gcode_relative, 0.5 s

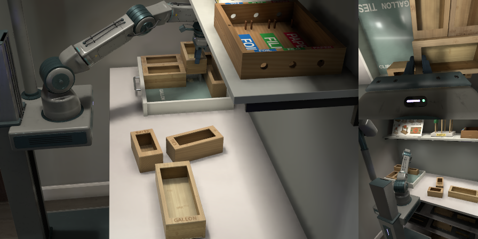R 648 318 139, -13 1 -99, 0 100 1, 19. Base. Camera 311 -1648 1081, 11 84 -54, 99 -13 0

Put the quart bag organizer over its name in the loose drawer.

G91 G1 X0.3 Y0.9 Z-39.8 A-0.1 B0.2 C0.2 S0.2
